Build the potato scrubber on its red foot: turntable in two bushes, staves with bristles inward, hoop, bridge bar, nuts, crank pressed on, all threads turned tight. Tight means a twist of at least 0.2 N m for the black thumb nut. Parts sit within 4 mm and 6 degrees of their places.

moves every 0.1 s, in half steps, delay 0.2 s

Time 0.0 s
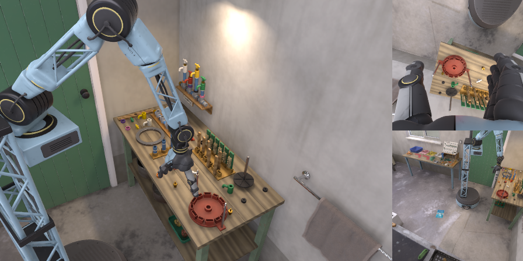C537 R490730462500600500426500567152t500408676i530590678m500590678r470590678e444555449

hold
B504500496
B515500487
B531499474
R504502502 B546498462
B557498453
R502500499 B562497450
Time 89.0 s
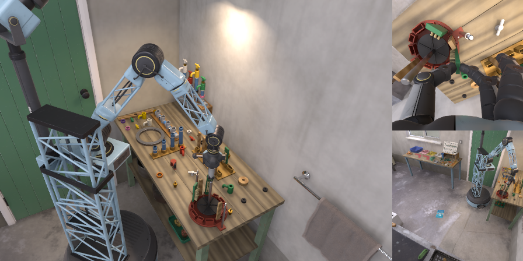C537 R529777521499600506503494600003t500486675i530595676m500513677r470599675e453621528

R500514500
R500514500
R500514500e510506505
R500512500e509506506
R500498500e498500497
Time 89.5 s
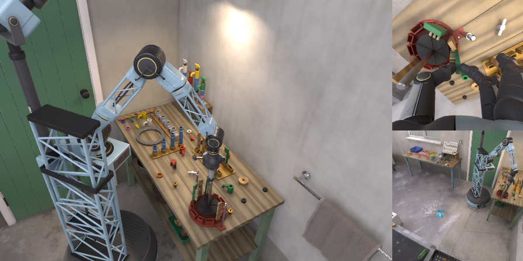C537 R529780521499600506503494600003t500486675i530595676m500513677r470599675e455623528

hold
hold
R499496503
hold
hold
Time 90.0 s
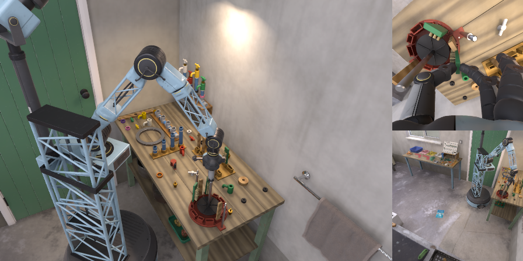C537 R529781521499600506503494600003t500486675i530595676m500513677r470599675e455623527

R500482500
R500466500
R500454500
R500452500
R500450500
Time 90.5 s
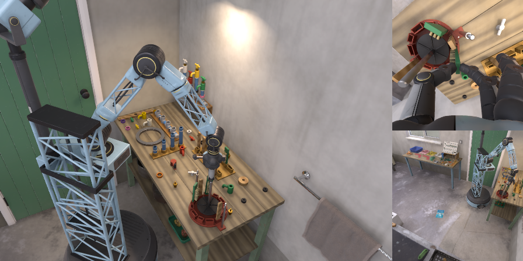C537 R529778521499600506503494600003t500486675i530595676m500513677r470599675e453621528

R499450498
R499450498t500525487m500458474r500499500
R500452500
R500458500r500498500
R498466501r500497501
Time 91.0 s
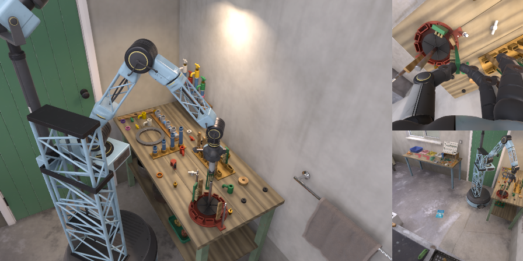C537 R529766521500600506503494600003t500486675i530595676m500513677r470598675e446616528

R500480500
R500490500
R500498500
hold
hold
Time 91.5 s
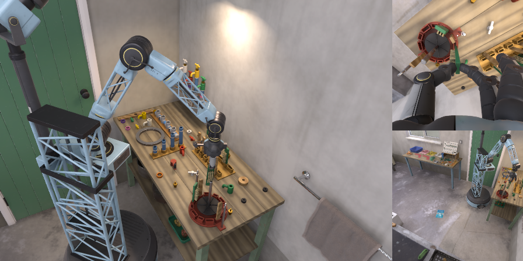C537 R529758521499600506503494600003t500486675i530595676m500513677r470595676e442614529

R498520501
R497544499500502500500
R497566499
R500572500
R498568501
R500552500
